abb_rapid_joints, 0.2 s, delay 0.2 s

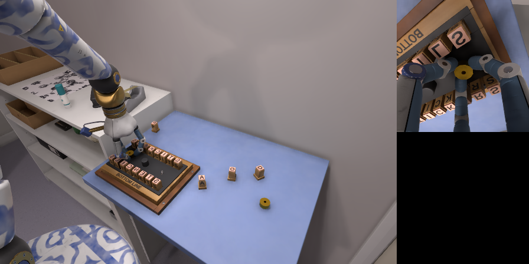R joints -46 31 -15 110 12 40 -3, 422 239 47, 0 -1 -100, 89 46 0, 20, tips 0 -16 146, 16 8 146, -18 7 145. Torso joints 513. Base. Camera 131 -263 510, 64 49 -60, 57 -82 -6
MoveAbsJ [-45.6,31.1,-15.0,110.5,11.6,40.1,-3.3], vmax, fine, tool0;
g_MoveTo 19.6;
Set_thumb [0.0,-16.4,145.5];
Set_index [15.8,8.1,146.2];
Set_middle [-18.0,6.8,145.1];
Set_torso [513.1];
Set_base [0.0,0.0,0.0];

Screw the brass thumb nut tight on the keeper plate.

MoveAbsJ [-47.6,31.7,-17.7,110.1,13.9,40.5,6.9], vmax, fine, tool0;
g_MoveTo 4.6;
Set_thumb [0.0,-1.4,137.2];
Set_index [-7.2,-3.2,133.1];
Set_middle [2.2,-1.4,135.0];
